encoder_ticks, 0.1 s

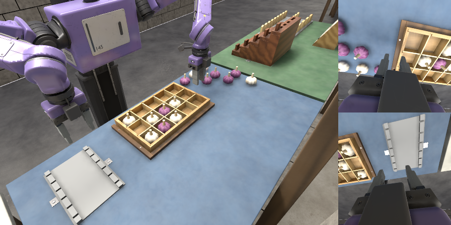R joints 156 58 21 113 -39 -88 56, 452 -340 172, 0 0 -100, 1 -100 0, 60. L joints 125 43 46 111 -50 -77 76, 473 195 97, 0 -1 -100, 1 -100 1, 32. Torso joints 709. Base. Camera 933 -426 582, -55 51 -66, 71 70 -5
3828,2705,2283,3330,1603,1052,2687,60,3469,2536,2571,3306,1483,1177,2912,32,709,0,0,2048

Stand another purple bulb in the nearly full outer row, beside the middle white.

3827,2705,2283,3330,1602,1053,2687,60,3481,2633,2539,3281,1470,1135,2826,32,710,0,0,2048
